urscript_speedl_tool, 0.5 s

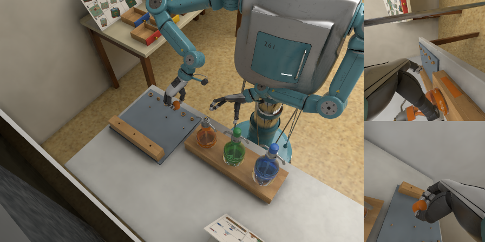R -109 918 743, -3 100 -1, -90 -3 -44, 24, tips 16 27 124, 24 66 125, 6 65 125. L 103 1044 752, -54 57 -62, 76 0 -65, 96, tips 16 19 119, 21 -113 121, 4 -113 122. Base. Camera 1896, -7 82 57, 100 9 0

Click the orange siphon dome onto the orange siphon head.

speedl(in_tool([0.192, -0.099, -0.092, -0.01, 0.00, -0.25]), a=5) # right
rq_move(230) # right
set_thumb([0.000, 0.000, 0.000]) # right
set_index([0.000, 0.000, 0.000]) # right
set_middle([0.000, 0.000, 0.000]) # right
speedl(in_tool([0.000, 0.000, 0.000, 0.00, 0.00, 0.00]), a=5) # left
rq_move(0) # left
set_thumb([0.000, 0.000, 0.000]) # left
set_index([0.000, 0.000, 0.000]) # left
set_middle([0.000, 0.000, 0.000]) # left
set_base([0.000, 0.000, 0.000])
